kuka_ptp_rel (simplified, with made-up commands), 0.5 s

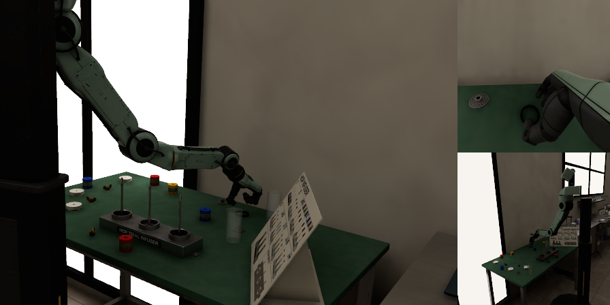R joints 40 31 53 13 -45 12, 672 -401 47, 26 23 -94, 63 -78 -1, 36, tips 20 18 136, 20 94 137, 8 52 89, -13 48 79. Torso joints 766. Base. Camera -1078 -795 660, 94 25 -23, 27 -96 5

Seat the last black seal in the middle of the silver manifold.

PTP_REL {A1 -0.04, A2 0.73, A3 -3.00, A4 0.48, A5 2.20, A6 -0.65}
GRIP(35.4)
